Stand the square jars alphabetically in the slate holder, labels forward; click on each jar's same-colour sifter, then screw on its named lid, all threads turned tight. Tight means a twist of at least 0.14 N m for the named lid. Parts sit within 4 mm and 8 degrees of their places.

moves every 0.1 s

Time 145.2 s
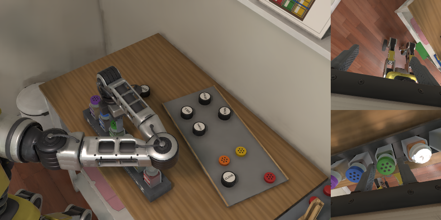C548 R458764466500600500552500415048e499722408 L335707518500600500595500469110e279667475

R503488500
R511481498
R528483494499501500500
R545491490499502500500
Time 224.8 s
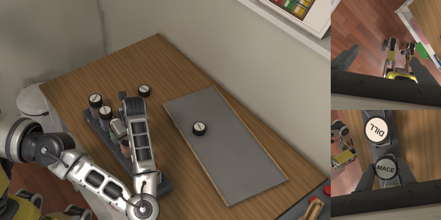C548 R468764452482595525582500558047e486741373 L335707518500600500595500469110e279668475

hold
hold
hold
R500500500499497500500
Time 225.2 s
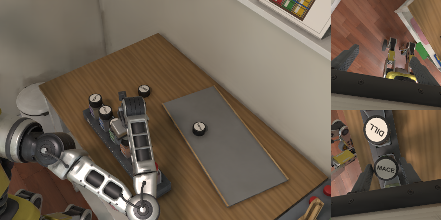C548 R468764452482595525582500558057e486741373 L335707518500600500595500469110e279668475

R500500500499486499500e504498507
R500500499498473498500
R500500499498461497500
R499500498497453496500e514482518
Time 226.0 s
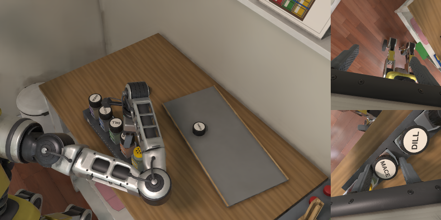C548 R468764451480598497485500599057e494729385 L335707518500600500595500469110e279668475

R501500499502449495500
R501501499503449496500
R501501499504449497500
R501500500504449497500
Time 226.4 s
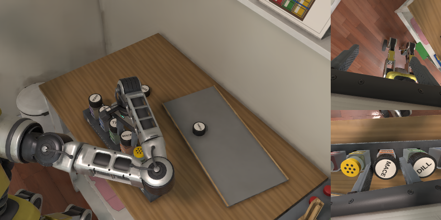C548 R468764451492599490421500561057e496725390 L335707518500600500595500469110e279668475

R501500500505449498500
R501501501505449499500
R501501501505449500500
R500500500505449501500
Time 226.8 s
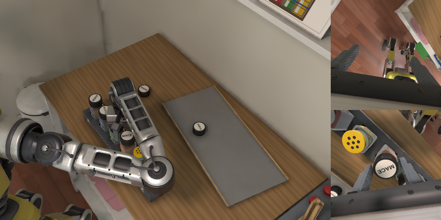C548 R469764451500600493400500500057e496725390 L335707518500600500595500469110e279668475

R500500500505449502500e497510492 Le500499500
R500500500504449502500
R500500501502449501500
R500501500500449501500
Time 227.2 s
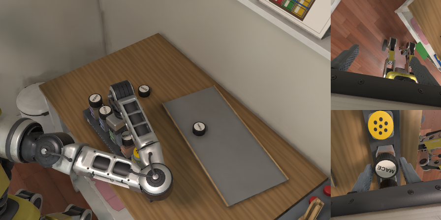C548 R469764451500600500434500425057e495727387 L335707518500600500595500469110e279668475

R500500500500449501500
R500500500500449500500
R500500500501449500500
R500500500500449500500e499503500
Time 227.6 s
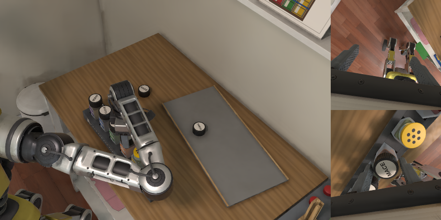C548 R468764451500600500503500400057e495727387 L335707518500600500595500469110e279668475

R500500500500449500500
R500500500500452500496
R500501500500470500500
R500500500500489500496
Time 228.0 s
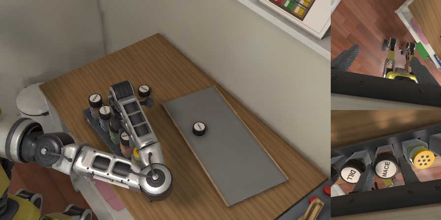C548 R468764451500600500561500421053e495728387 L335707518500600500595500469110e279668475

hold
R500500500500500500496
hold
R500500500500500500496
hold
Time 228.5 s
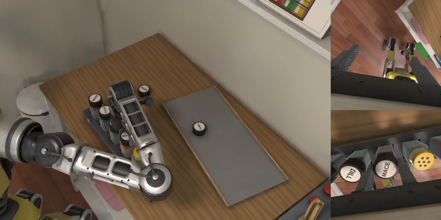C548 R469764451500600500563500422047e495728387 L335707518500600500595500469110e279668475

R500500500500503500500
R500500500500516500500
R500501500500532500500
R500501500500546500500
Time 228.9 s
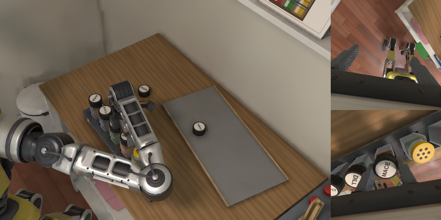C548 R468764451500600500535500406047e495728386 L335707518500600500595500469110e279668475

R500501500500554500500
R500501500500558500500e499503500
R500501500500559500500
R500501500500559500500
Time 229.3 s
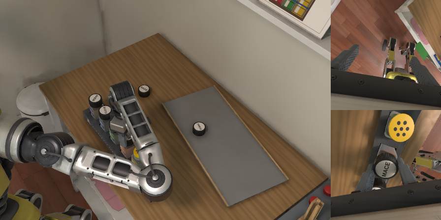C548 R469765451500600500453500412047e495728386 L335707518500600500595500469110e279667475

R500501500499559500500
R500501500500559500500
R500501500500559500500
R500501500500560500500e499503501
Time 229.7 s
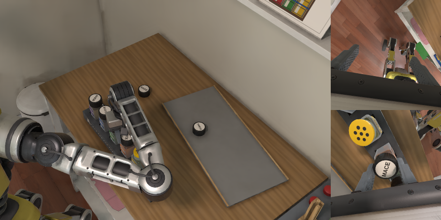C548 R469765451500600500402500479047e494727386 L335707518500600500595500469110e279668475

R500501500500560500500
R500501500500559500500
R500501500500559500500
R500501500500559500500
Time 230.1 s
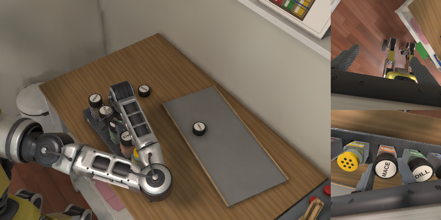C548 R469765451500600500421500562047e495728386 L335707518500600500595500469110e279668475

R500501500500559501500
R500501500500559501500
R500501500500560500500e499501501
R500501501500560500500
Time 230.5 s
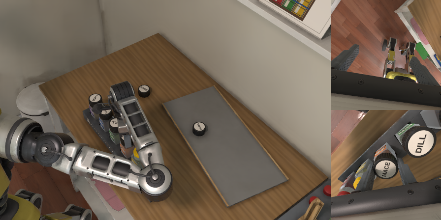C548 R469765451500600500497500600047e494727386 L335707518500600500595500469110e279668475

R500501501500559500500
R500501500500559500500
R500501500500555500500e499503499
R500501501500536500500
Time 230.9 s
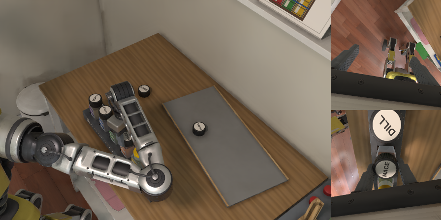C548 R468765451500600500569500573048e494727386 L335707518500600500595500469110e279668475

R500501501500515500500
R500500500500504500506
hold
hold
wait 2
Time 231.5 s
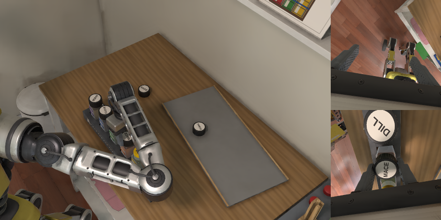C548 R468765451500600500573500569047e495728386 L335707518500600500595500469110e279668475

R500500500500501500510
hold
hold
hold
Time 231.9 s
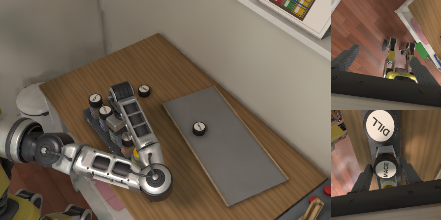C548 R468765451500600500573500568057e495728386 L335707518500600500595500469110e279668475

R500494501
R500483502
R502474511500495500500
R504472526500486500500
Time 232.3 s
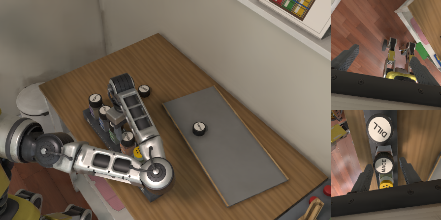C548 R469757455500600500570500572057e496724389 L335707518500600500595500469110e279668475

R506482542500474500500
R506500553500463500500
R507513557500455500500e501470545
R508517556500451500500e497475547
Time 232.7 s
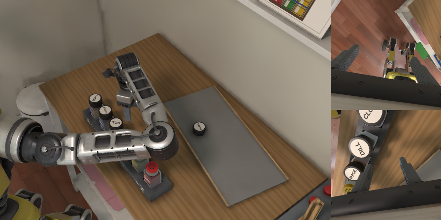C548 R471757474500600499529501596057e497711408 L335707518500600500595500469110e279668475

R508516554501450500507e495483546
R506516552501450500500e493491546
R506516551501450500500e491495544
R507516551501450500500e488499546
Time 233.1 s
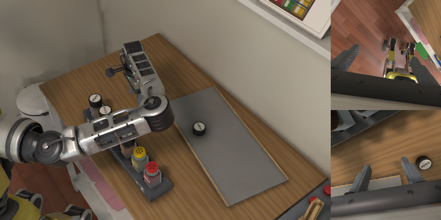C548 R474763496500600499458501591064e494705428 L335707518500600500595500469110e279668475

R508516554501450500500
R508517557501451500500
R507519556502456500500
R507522550501464500500
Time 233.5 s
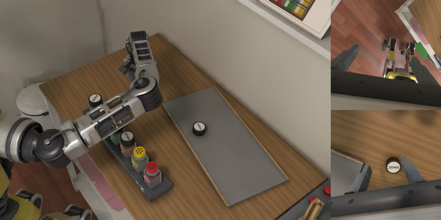C548 R477771522499600499407500536064e486708449 L335707518500600500595500469110e279668475

R506524539501475500500
R504524524501486499500
R503518511501494499500
R502509504
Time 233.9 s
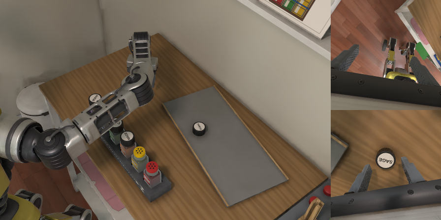C548 R478780531500600499402500518064e479715460 L335707518500600500595500469110e279668475

hold
hold
hold
hold
R500509499
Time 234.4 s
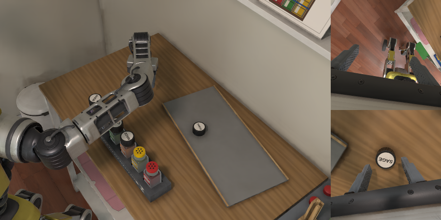C548 R478780532500600500402500518064e479715460 L335707518500600500595500469110e279668475

R500518499
R500522499
R500519500
R500513500
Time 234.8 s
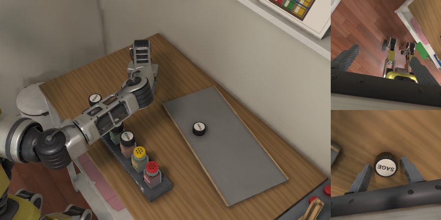C548 R478788531500600499402500518064e479719461 L335707518500600500595500469110e279668475

R500506500501500500460
R500502500501500500460
R500500500500500500460
R500500500500500500490
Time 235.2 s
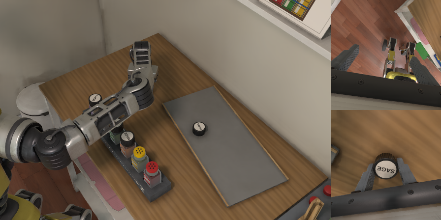C548 R478789531500600500402500518047e479720461 L335707518500600500595500469110e279668475

R500500500500500500490
R501500500500500500490
hold
hold
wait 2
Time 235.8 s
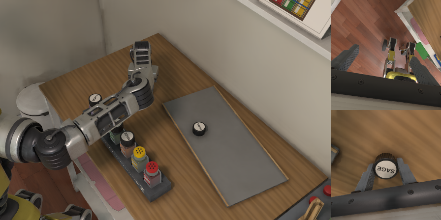C548 R479789531500600500402500518047e479720461 L335707518500600500595500469110e279668475

R500491491500495500500
R500482480500489500500
R500476466500480500500
R500475455500470500500e525482459
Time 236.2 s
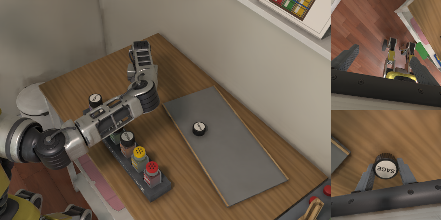C548 R478783523500600501400500502047e485715452 L335707518500600500595500469110e279668475

R501474448499459500500
R500474445499452501500
R500476446499449501500
R501478448499448500500
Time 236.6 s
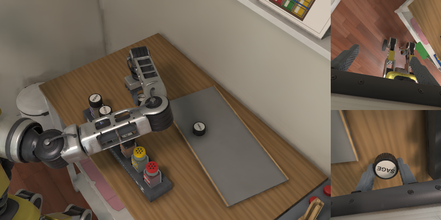C548 R479772501500600501420501440047e495711430 L335707518500600500595500469110e279668475

R500479451499448500500
R500479452499448500500
R501479453499448500500
R501480453499448500500
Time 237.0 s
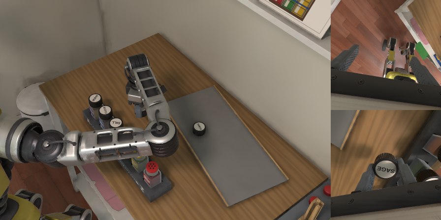C548 R479763481500600501484501401047e498715411 L335707518500600500595500469110e279668475

R500479452499448500500
R500478450499448500500
R501479446499448500500
R501481445499450500500
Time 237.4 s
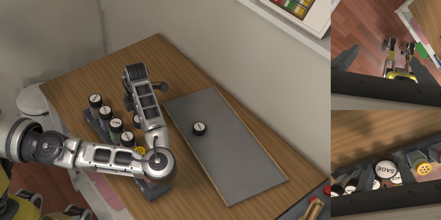C548 R479754459500600501556501417047e496722392 L335707518500600500595500469110e279668475

R500487453499460500500
R500494463498472500500
R501498468498478500500e488506472
R501505474499483500500e485499469
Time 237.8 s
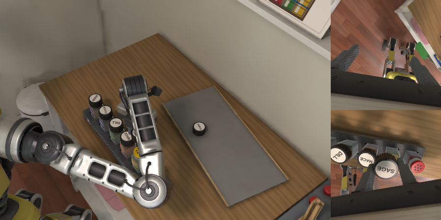C548 R479751442500600501588500452047e491728378 L335707518500600500595500469110e279668475

R500514481500489500500e485499473
R500514489500495500500e489501482
Re495500492
R500501500
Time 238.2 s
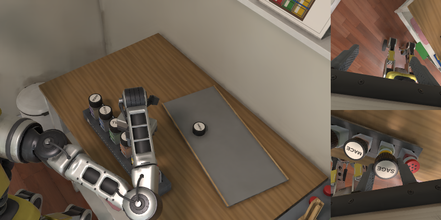C548 R479755436500600500592500461047e487728370 L335707518500600500595500469110e279667475

hold
hold
R500504500
R500511500e497497496
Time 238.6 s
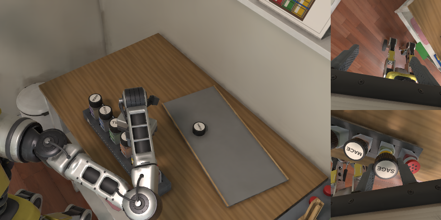C548 R479756437500600500592500461047e486728370 L335707518500600500595500469110e279667475

R500516500e495494494
R500516500500499500500
R500514500
R500513500
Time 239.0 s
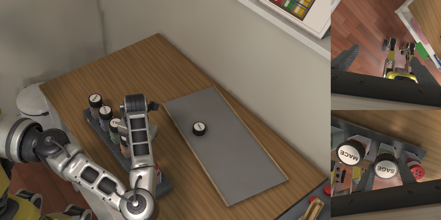C548 R479763437500600500592500462047e485726367 L335707518500600500595500469110e279668475

R500509501500510500500
R500504501500525500500
R500504500500540501500
R500504500500551500500e499500499
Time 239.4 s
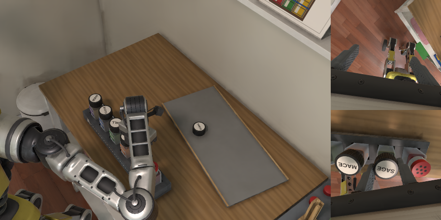C548 R479764437500600500575500434047e484725367 L335707518500600500595500469110e279668475

R500504500500557500500e499500498
R500504500500558500500e499499498
R500504501500559500500e500498498
R500504501500559500500e500499500
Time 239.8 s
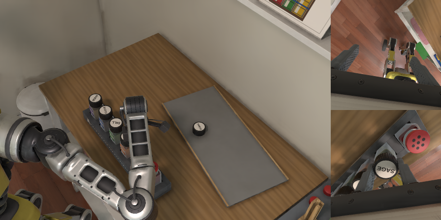C548 R479764437500600500502500400047e484725367 L335707518500600500595500469110e279667475

R500504500500559500500e499499498
R500504500500559500500e499498498
R500504500500559500500e499497498
R500504500500559500500e499498499
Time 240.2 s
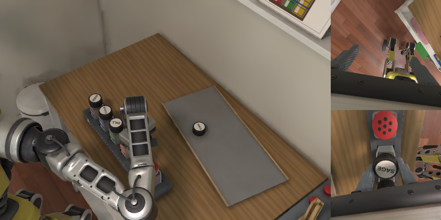C548 R479764437500600500425500433047e484724366 L335707518500600500595500469110e279668475

R500504500500559500500e499499499
R500504500500558500500
R500504500500558500500
R500504500500559500500
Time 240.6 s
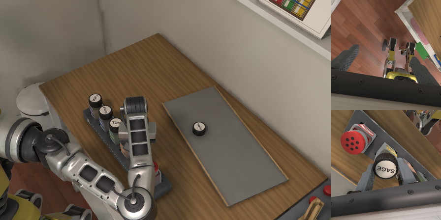C548 R479764437500600500400500501047e484723366 L335707518500600500595500469110e279667475

R501504500500559500500e500500500
R500504500500559500500
R500504500500559500500
R500504500500559501500
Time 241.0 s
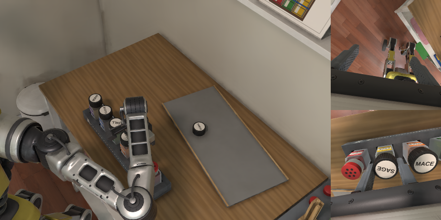C548 R479765437500600500436500576047e484722366 L335707518500600500595500469110e279668475

R500504500500559501500e499497500
R500504500499559500500
R500504500500559500500e500500501
R500504500500559501500
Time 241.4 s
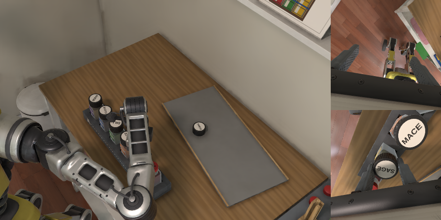C548 R479765437500600500526500597047e483721365 L335707518500600500595500469110e279668475

R500504500500559501500
R500502500500558501500
R500501500500544500500e500499501
R500501500500521500500
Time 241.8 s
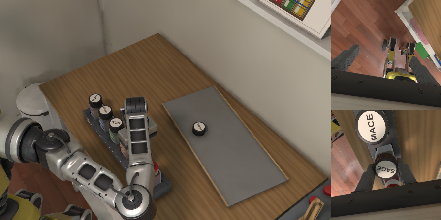C548 R479765437500600500586500551047e483720365 L335707518500600500595500469110e279668475

hold
R500501500500501501500
hold
hold
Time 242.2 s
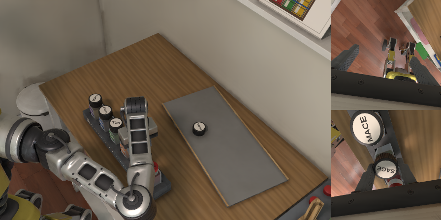C548 R479765437500600500589500546047e483720365 L335707518500600500595500469110e279668475

R499501500500500500510
hold
hold
hold
hold
